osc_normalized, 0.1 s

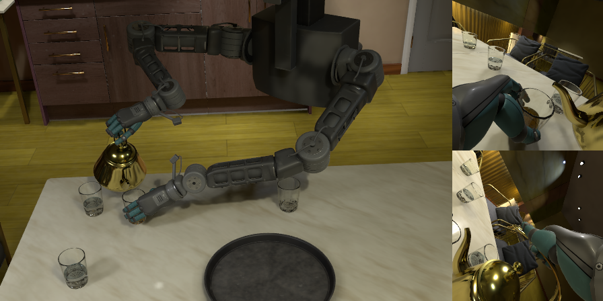R 564 -335 224, 28 -57 -78, 91 -12 41, 0, tips 63 97 79, 23 58 82, 5 56 81, -12 47 78. L 636 -215 56, -5 -78 -63, -100 8 -1, 58, tips 15 -11 124, 21 -84 126, 4 -83 125, -12 -78 122. Camera 1611 869 1122, -68 -51 -52, -58 82 -4

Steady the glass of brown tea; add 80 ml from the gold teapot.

[0.000, 0.000, 0.000, 0.000, 0.000, 0.000, 1.00, 0.000, 0.000, 0.000, 0.000, 0.000, 0.000, 0.000, 0.000, 0.000, 0.000, 0.000, 0.000, 0.000, 0.000, 0.000, 0.000, 0.000, 0.000, 0.11, 0.000, 0.000, 0.000, 0.000, 0.000, 0.000, 0.000, 0.000, 0.000, 0.000, 0.000, 0.000]
